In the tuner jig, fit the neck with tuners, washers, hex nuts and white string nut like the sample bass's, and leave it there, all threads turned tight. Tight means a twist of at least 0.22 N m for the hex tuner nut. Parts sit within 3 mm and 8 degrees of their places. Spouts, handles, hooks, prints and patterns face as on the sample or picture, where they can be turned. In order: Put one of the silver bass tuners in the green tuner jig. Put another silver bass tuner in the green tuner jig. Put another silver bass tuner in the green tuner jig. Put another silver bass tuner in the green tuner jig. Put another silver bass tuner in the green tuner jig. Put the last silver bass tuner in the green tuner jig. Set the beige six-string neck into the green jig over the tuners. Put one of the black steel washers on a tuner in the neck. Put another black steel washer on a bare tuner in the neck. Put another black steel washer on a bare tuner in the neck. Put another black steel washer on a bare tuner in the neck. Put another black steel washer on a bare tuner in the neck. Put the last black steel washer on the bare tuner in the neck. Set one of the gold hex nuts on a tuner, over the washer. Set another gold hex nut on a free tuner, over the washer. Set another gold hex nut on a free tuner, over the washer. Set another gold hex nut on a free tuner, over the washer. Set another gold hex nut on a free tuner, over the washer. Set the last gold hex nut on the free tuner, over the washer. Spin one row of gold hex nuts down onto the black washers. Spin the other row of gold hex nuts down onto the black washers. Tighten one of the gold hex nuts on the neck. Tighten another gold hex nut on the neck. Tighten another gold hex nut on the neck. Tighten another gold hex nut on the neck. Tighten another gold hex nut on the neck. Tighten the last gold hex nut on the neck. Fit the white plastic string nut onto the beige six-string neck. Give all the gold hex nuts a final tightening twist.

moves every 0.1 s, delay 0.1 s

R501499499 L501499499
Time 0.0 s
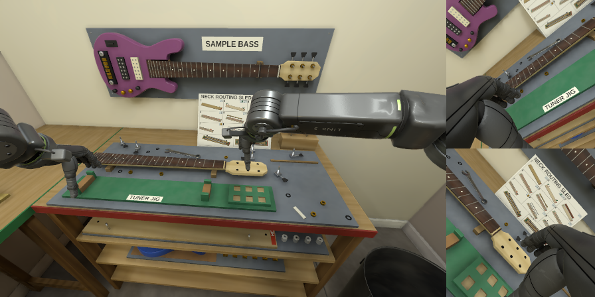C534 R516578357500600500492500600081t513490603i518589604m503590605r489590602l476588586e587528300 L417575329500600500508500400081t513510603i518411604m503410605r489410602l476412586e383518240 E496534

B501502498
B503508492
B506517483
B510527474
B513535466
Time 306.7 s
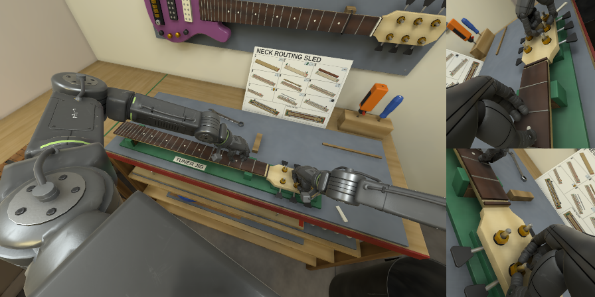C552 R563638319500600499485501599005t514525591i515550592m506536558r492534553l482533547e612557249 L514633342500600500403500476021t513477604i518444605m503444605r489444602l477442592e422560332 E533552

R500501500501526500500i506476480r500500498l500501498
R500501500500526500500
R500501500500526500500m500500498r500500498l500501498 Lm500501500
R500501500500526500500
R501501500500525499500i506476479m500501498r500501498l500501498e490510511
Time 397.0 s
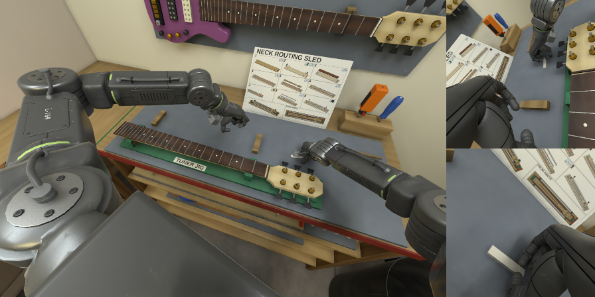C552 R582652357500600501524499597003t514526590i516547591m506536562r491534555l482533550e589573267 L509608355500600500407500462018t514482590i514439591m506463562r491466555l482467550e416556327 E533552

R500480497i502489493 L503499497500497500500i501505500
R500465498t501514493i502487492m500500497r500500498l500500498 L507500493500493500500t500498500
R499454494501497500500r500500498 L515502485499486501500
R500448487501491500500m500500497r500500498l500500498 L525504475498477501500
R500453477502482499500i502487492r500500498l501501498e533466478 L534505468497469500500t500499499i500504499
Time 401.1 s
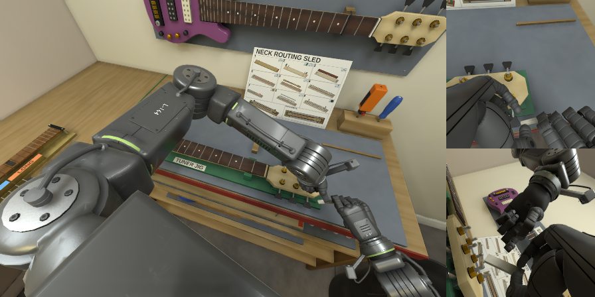C552 R580623300504555584452428549003t515526591i516546592m506538553r492535547l482535543e600600180 L572620302547573450483451414009t514476591i515445592m506463562r491466555l482467550e482560337 E533552

L502501505511520490500e491498503
L502502504511519490500e493499502
L504506501510518491500
L506510497509516492500
L507514493506511495500
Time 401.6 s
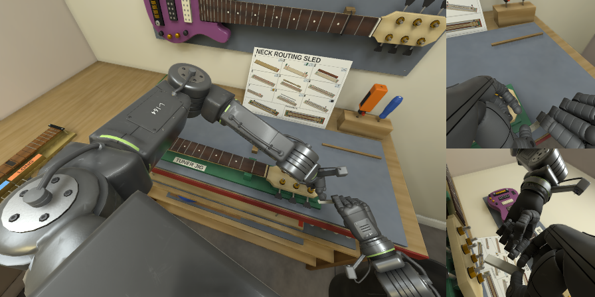C552 R580622300504555584452428549003t515526591i516546592m506538553r492535547l482535543e600600180 L573621303543575449455469417009t514476591i515445592m506463562r491466555l482467550e479560338 E533552

L508515490
L507513491
L505509492500500499500
hold
L500502498
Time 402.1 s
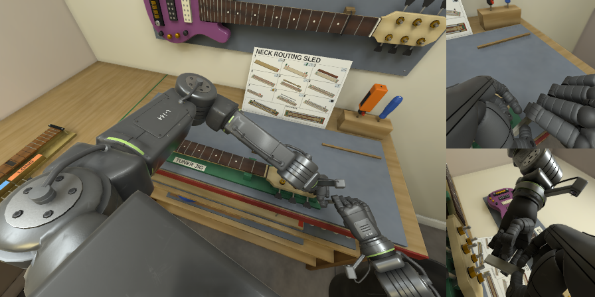C552 R580623300504555584452428549003t515526591i516546592m506538553r492535547l482535543e600600180 L576627300541575449448473419009t514476591i515445592m506463562r491466555l482467550e482564337 E533552

hold
hold
hold
L499500499t500497500i500503500
Lt500495500i500505500
Li500505500
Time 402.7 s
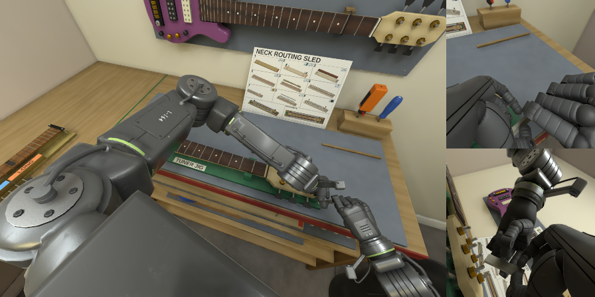C552 R580623300504555584452428549003t515526591i516546592m506538553r492535547l482535543e600600180 L577627300542575449448474419007t514474591i515447592m506463562r491466555l482467550e482565336 E533552

Li501505500
Li501505500
Lt500498500i501505500
Lt500497499i500505499
Lt500501499i500502499
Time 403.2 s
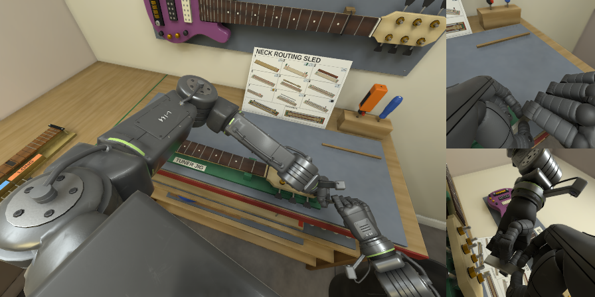C552 R580623300504555584452428549003t515526591i516546592m506538553r492535547l482535543e600600180 L577627300542575449448474419000t514471591i516455592m506463562r491466555l482467550e482565336 E533552

Lt500498498i500502498
Lt501495497i501504497m500500497r500500498l500500498
Li501505497l501500498
Lt501495498r500500497
Lm500500497l501499498
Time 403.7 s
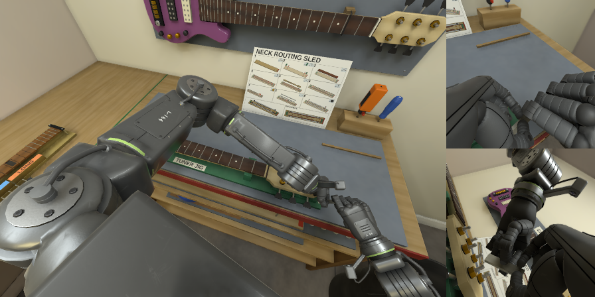C552 R580622300504555584452428549003t515527591i515546592m506538553r492535547l482535543e600600180 L577627300542575449448474419000t515470590i516456591m506463559r492466554l482467548e482565336 E533552

Re505497502 Lt500495498r500500498
Re508493503 Lm500500497r500500498l500500498
Re511491504 Lm500500497r500500498l500500498
Re512489505
Re513488506 Lm500500498r500500498l500500498
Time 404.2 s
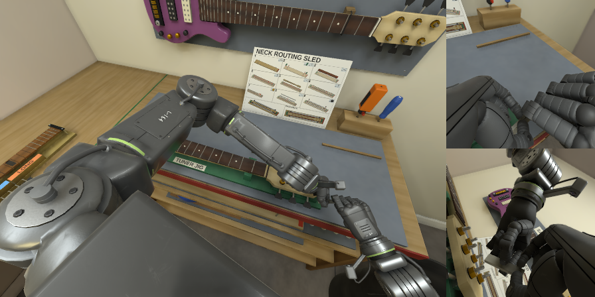C552 R580622300504555584452428549003t515527591i515546592m506538553r492535547l482535543e601598181 L577627300542575449448474419000t515470590i516456591m506463555r492466550l482466545e482565336 E533552

Re514486507
Rt500512494i502489493m500500499r500501500e515484508
R499500499t500505498i501496498m500500499 Lm500499499r500499499l500499499
Rt500499500i499500500m500500501r500499500
R499499498t500498500i499501500m500500501r500499500
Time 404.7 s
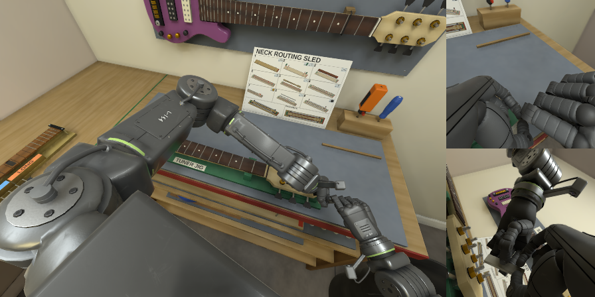C552 R580623300504555584452428549003t515527591i516547592m506538553r492536547l482535543e607593183 L577627300542575449448474419000t514470590i516456591m506462553r492466548l482466543e482565336 E533552

R498497497t500497500i499502500
R498494492t500497500i500503500 Li501506497r500499499
R498491487t500495500i499506500m500500501r500500501l500500501
R498487480t499491500i499512499m500499504r500500503e503484484 L497497501
R497484477t499493500m500499506r500499503l500498504e504480481 L495494503501500500500
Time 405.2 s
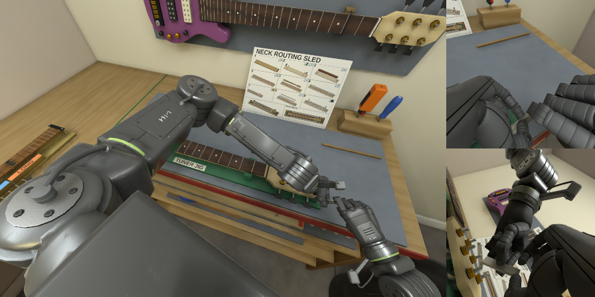C552 R580621297504555584452428550011t515522591i515552592m506537554r492535548l482535544e607591181 L577627300542575449448474419000t514470590i516456592m506462553r492465547l482465543e482565336 E533552

R499486481497500500500t499498500m499499506r500499505l500499503e506479485 L492494506503501502500
R502490489492499500500m499500504e508480493 L489496509507503504500
R508492497483497499500m500500503r500500504l500500501e514475502 L483499514514506509500
R514492501475495499500r500500502l500500501e522464512 L476500520521509513500
R518491502469495498500r500500502l500500501e526456519 L471501525525512515500
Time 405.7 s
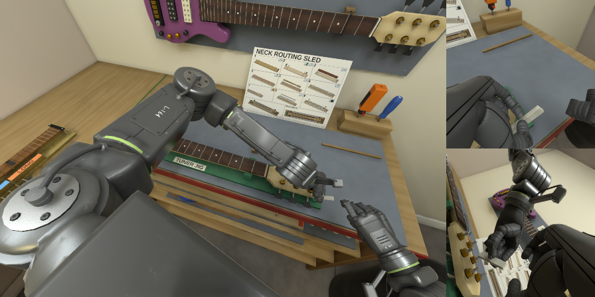C552 R582617292503564577450434556018t514518591i514560591m505536562r492534554l481533547e610583176 L573626304535582455446478419000t514470590i516456592m506462553r492465547l482465543e481561338 E533552

R520491501467495498500l501499503e522462521 L469502526527514516500
R522490501465496498500 L468502527526518514500
R522489501464496500500 L467502527524523512500e492469502
R524488501464501501500 L468502526520529509500
R528487501466508502500 L470502525516533506500
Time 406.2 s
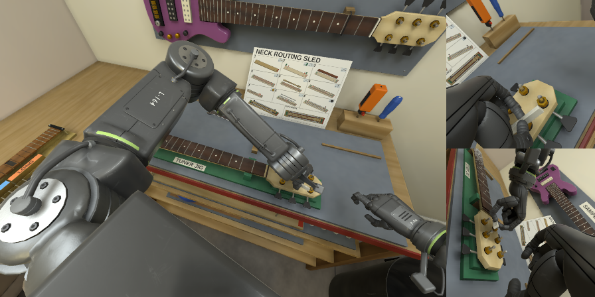C552 R591615291500592539445467577018t514518591i514560591m506536562r492534556l482532550e618570184 L560628315510598482430495429000t514470590i516456592m506462553r492465547l482465543e480549339 E533552

R531488500471518503500 L473503522511536504500e469488506
R533488499478526503500 L475502521508537502500e464496506
R531490498485532503500 L476502519505538500500e464499505
R529490498490534502500 L477502518504538500500e470494503
R523492498494528501500 L481501515503533499500e484487500
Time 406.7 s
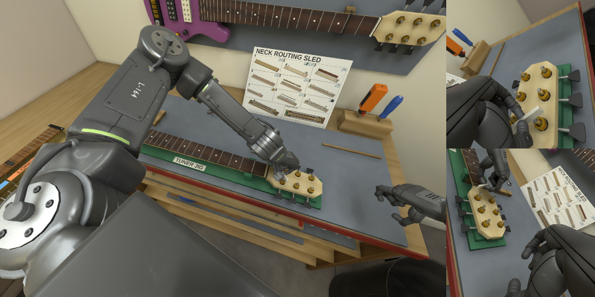C552 R604610290500600505472495596018t514518591i514560591m506536562r492534556l482532550e620569192 L549629324500600494404498472000t514470590i516456592m506462553r492465547l482465543e468543340 E533552

R515495498497519501500 L486500512502526499500e497483498
R508498499499511500500 L489500508501521499500e508477496
R505498499499507500500 L491500508502517500500e516474494
R503498499499505500500 L491501508502517500500e507487497
L490503510503520500500e481520504
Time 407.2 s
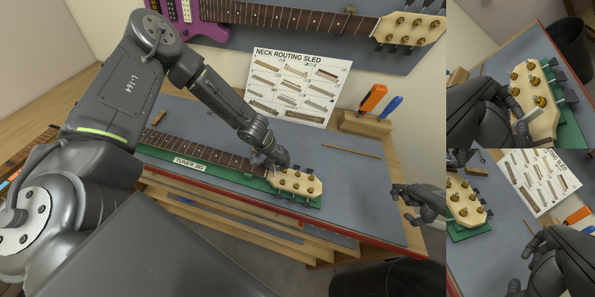C552 R609609289500600501496499600018t514518591i514560591m506536562r492534556l482532550e621568192 L544630329499600497400499507000t514470590i516456592m506462553r492465547l482465543e465537340 E533552

L486505511502525499500
L486508509501522499500
L488511506500515499500
L494510502
R500500499 L498506499
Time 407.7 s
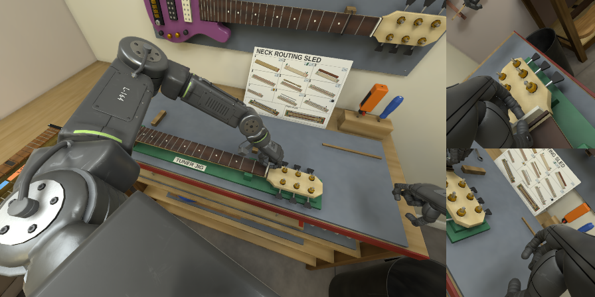C552 R610608289499600500497500600018t514518591i514560591m506536562r492534556l482532550e621567191 L540632333499600499405500533000t514470590i516456592m506462553r492465547l482465543e457548341 E533552

hold
hold
hold
hold
L499502500500496494500
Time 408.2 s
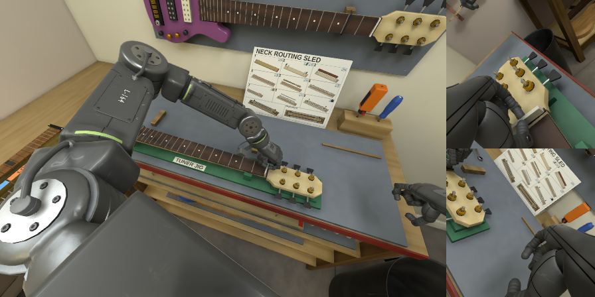C552 R610609289499600500497500600018t514518591i514560591m506536562r492534556l482532550e621567192 L539634333499600500406499534000t514470590i516456592m506462553r492465547l482465543e456550341 E533552

L499505500499492489500
L499506499499492490500
L498505499
hold
L499501499500500499500
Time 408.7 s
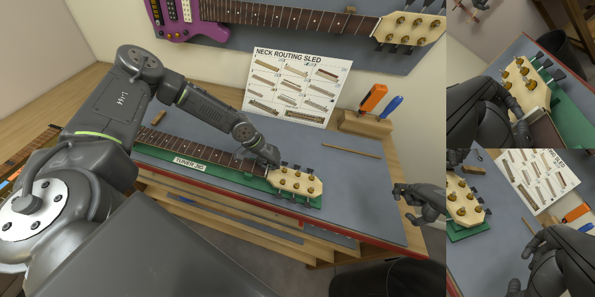C552 R610608289499600500497500600018t514518591i514560591m506536562r492534556l482532550e621567192 L540635333509600499404509526000t514470590i516456592m506462553r492465547l482465543e453552341 E533552

hold
hold
Lt502495499r500499499
hold
hold
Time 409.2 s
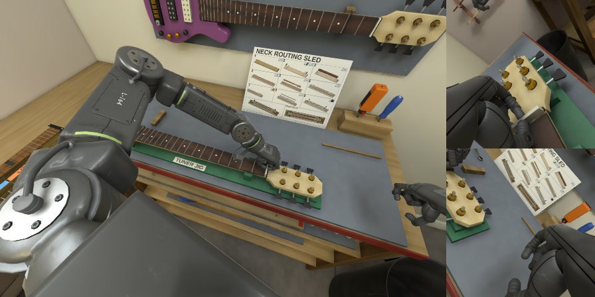C552 R610608289499600500497500600018t514518591i514560591m506536562r492534556l482532550e621567192 L540636333510600499404509527000t514470590i516456592m506462553r492464547l482465543e452553341 E533552

hold
L500500499
hold
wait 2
L499499498501503501500
L499499498502507503500
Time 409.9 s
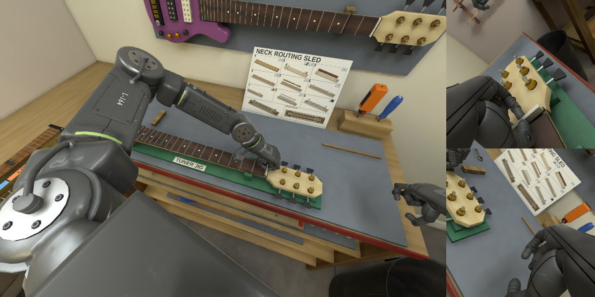C552 R610608289499600500497500600018t514518591i514560591m506536562r492534556l482532550e621567192 L540636333509600499404509527000t515470591i516456592m506462553r492464547l482465543e453553341 E533552

hold
L499499499502504502500
hold
hold
hold
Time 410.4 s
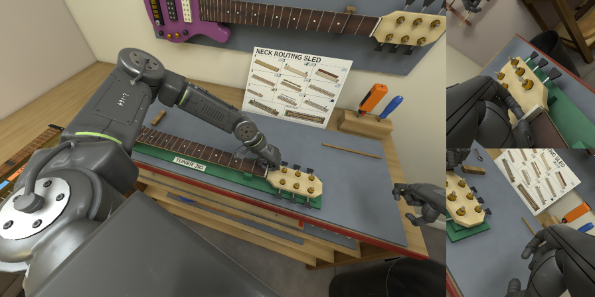C552 R610609289499600500497500600018t514518591i514560591m506536562r492534556l482532550e621567192 L540636333506600501406506533000t515470591i516456592m506462553r492464547l482465543e453553341 E533552

L499499499500501499500
L498498500500501498500
hold
L498499500
L499500499
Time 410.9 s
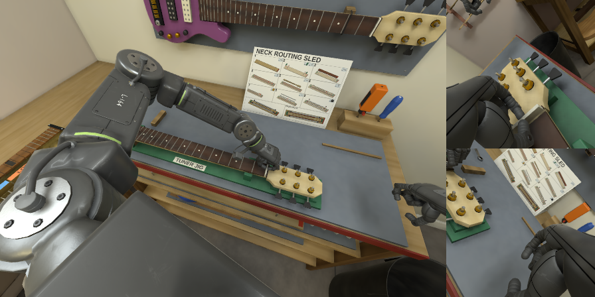C552 R610608289499600500497500600018t514518591i514560591m506536562r492534556l482532550e621567192 L540635333508600501406507533000t515470591i516456592m506462553r492464547l482465543e452554341 E533552

L499501499
hold
L499501499
hold
hold
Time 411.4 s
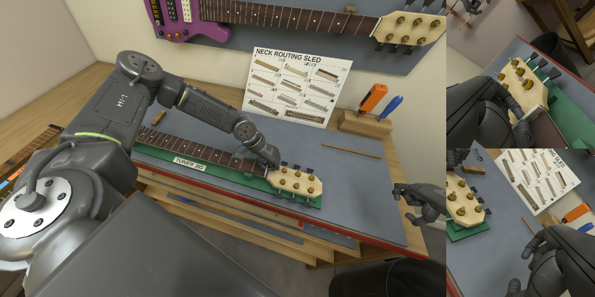C552 R610609289499600500497500600018t514518591i514560591m506536562r492534556l482532550e621567192 L540636333508600501406507533000t515470591i516456592m506462553r492464547l482465543e452554341 E533552

L499500499
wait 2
L499501499
hold
L500501499
L500501499
